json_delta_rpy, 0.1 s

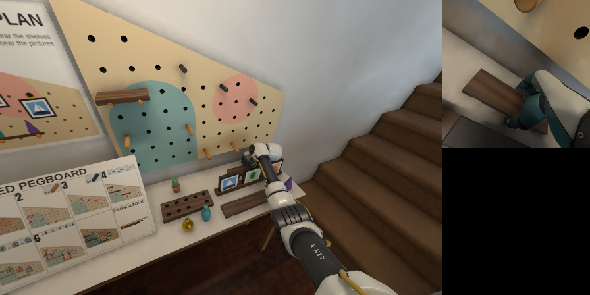R 646 -444 16, 3 7 -100, 100 0 3, 38, tips 15 10 125, 15 82 126, 6 44 74, -10 40 66, -21 39 60. Base. Head -24 31. Camera 135 -41 638, 71 -34 -61, -40 -91 5

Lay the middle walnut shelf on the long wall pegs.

{"arm": {"grip": 0.22, "thumb": {"thumb_x": 0.5, "thumb_y": 7.4, "thumb_z": -0.5}, "index": {"index_x": 0.5, "index_y": -9.1, "index_z": -1.0}, "middle": {"middle_x": 0.0, "middle_y": -0.5, "middle_z": -1.3}, "ring": {"ring_x": 0.4, "ring_y": 0.5, "ring_z": -1.2}, "little": {"little_x": 0.2, "little_y": 0.0, "little_z": -0.9}}}
